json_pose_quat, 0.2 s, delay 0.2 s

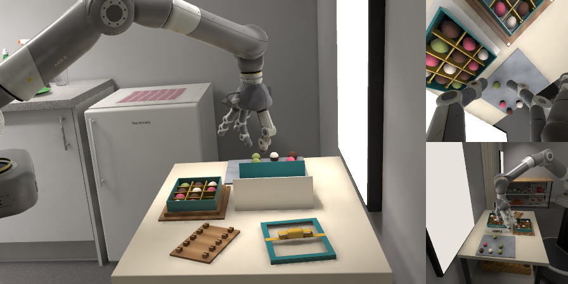R 759 34 130, 2 5 -100, -20 98 4, 40, tips 0 -32 176, 30 124 157, 0 31 178, -30 124 157. Base. Camera 167 -1112 515, 36 89 -28, 91 -40 -9
{"arm": {"position": [0.759, 0.034, 0.130], "rotation": [0.014, -0.098, 0.995, 0.022], "gripper": 0.040, "thumb": [0.000, -0.032, 0.176], "index": [0.030, 0.124, 0.157], "middle": [0.000, 0.031, 0.178], "ring": [-0.030, 0.124, 0.157]}, "base": [0.000, 0.000, 0.000]}

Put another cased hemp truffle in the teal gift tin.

{"arm": {"position": [0.819, 0.050, 0.095], "rotation": [0.023, -0.228, 0.973, 0.041]}}
